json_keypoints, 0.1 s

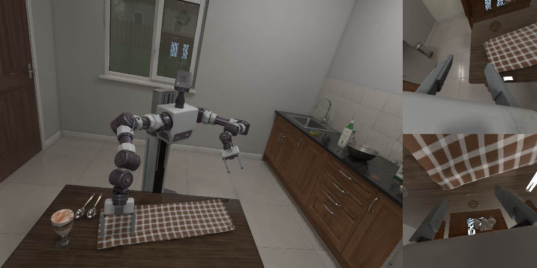R 480 -715 67, 28 -20 -94, 56 83 -1, 104. L 607 -44 197, 75 -48 -46, -67 -55 -50, 70. Camera 1066 -1094 832, -54 75 -38, 76 63 18
{"right": {"points": [445.8, -691.0, 179.2, 445.4, -766.1, 67.0, 514.4, -663.2, 66.2]}, "left": {"points": [517.7, 14.2, 252.2, 577.2, -68.5, 174.5, 637.1, -18.9, 219.7]}}

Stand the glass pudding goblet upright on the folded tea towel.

{"right": {"points": [442.5, -690.7, 183.3, 440.9, -766.6, 71.6, 511.7, -665.0, 70.2]}, "left": {"points": [517.5, 14.3, 252.1, 577.0, -68.4, 174.4, 636.9, -18.9, 219.6]}}
